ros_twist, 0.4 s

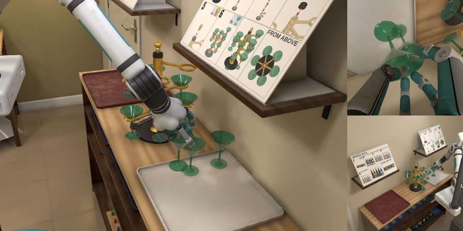R 654 -218 1052, 50 31 -81, 68 44 59, 13, tips 0 -6 146, 45 -15 147, 11 15 147, -11 15 147, -44 -15 147. Base. Camera 417 -1045 1587, 21 85 -49, 97 -23 4

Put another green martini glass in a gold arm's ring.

twist: {linear: {x: -0.131, y: 0.144, z: 0.074}, angular: {x: 0.00, y: 0.01, z: 0.03}}
gripper: {position: 0.013}
thumb: {thumb_x: 0.000, thumb_y: 0.000, thumb_z: 0.000}
index: {index_x: 0.000, index_y: 0.000, index_z: 0.000}
middle: {middle_x: 0.000, middle_y: 0.000, middle_z: 0.000}
ring: {ring_x: 0.000, ring_y: 0.000, ring_z: 0.000}
little: {little_x: 0.000, little_y: 0.000, little_z: 0.000}
cmd_vel: {linear: {x: 0.000, y: 0.000}, angular: {z: 0.000}}
